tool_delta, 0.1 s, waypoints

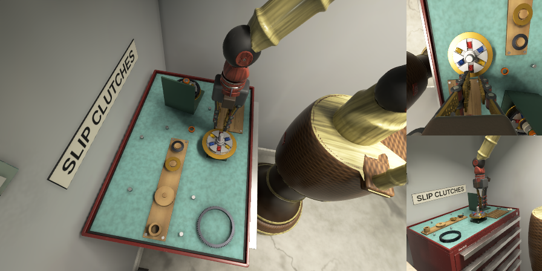R 101 520 369, 0 100 0, -99 0 17, 19. Camera 609, 7 85 52, 100 -8 0

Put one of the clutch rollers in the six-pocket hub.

R440526506500500500503
